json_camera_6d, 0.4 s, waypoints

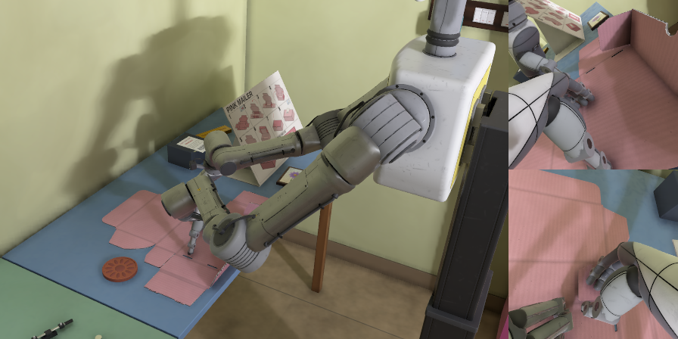R -154 132 1774, 10 99 11, -50 -5 87, 27, tips 15 29 134, 25 73 135, 6 72 135, -11 73 132. L -159 206 1681, -4 85 53, -31 49 -81, 100, tips 9 7 133, 25 -108 135, 6 -109 135, -11 -109 131. Base. Camera 1051, 3 -86 -51
{"right": {"position": [-0.154, 0.132, 1.774], "rotation": [-0.863, 0.137, -0.487, -0.497, -0.046, 0.867], "gripper": 0.027, "thumb": [0.015, 0.029, 0.134], "index": [0.025, 0.073, 0.135], "middle": [0.006, 0.072, 0.135], "ring": [-0.011, 0.073, 0.132]}, "left": {"position": [-0.159, 0.206, 1.681], "rotation": [0.949, 0.199, -0.243, -0.312, 0.495, -0.811], "gripper": 0.100, "thumb": [0.009, 0.007, 0.133], "index": [0.025, -0.108, 0.135], "middle": [0.006, -0.109, 0.135], "ring": [-0.011, -0.109, 0.131]}, "base": [0.000, 0.000, 0.000]}

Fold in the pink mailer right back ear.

{"right": {"position": [-0.149, 0.079, 1.742], "rotation": [-0.820, 0.174, -0.545, -0.559, -0.047, 0.828], "gripper": 0.031, "thumb": [0.015, 0.026, 0.134], "index": [0.025, 0.076, 0.135], "middle": [0.006, 0.075, 0.135], "ring": [-0.011, 0.075, 0.132]}, "left": {"position": [-0.159, 0.174, 1.661], "rotation": [0.950, 0.186, -0.251, -0.311, 0.501, -0.808], "gripper": 0.088, "thumb": [0.011, -0.004, 0.136], "index": [0.025, -0.109, 0.136], "middle": [0.005, -0.113, 0.136], "ring": [-0.011, -0.108, 0.131]}, "base": [0.000, 0.001, 0.001]}
